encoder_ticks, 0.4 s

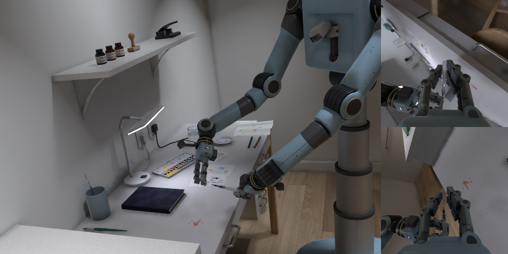R joints 31 -1 44 59 -51 156, 641 -79 139, 51 67 -53, 15 -68 -72, 12. L joints 34 -9 28 -129 63 130, 517 -34 70, 8 -78 -62, 51 56 -65, 8. Torso joints 587. Camera 1112 1073 781, -35 -88 -33, -90 41 -15
2405,2040,2553,2724,1473,3821,12,2439,1950,2364,581,2762,3532,8,587

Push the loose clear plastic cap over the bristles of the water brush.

2397,2037,2565,2718,1475,3834,0,2437,1950,2366,580,2762,3533,0,587
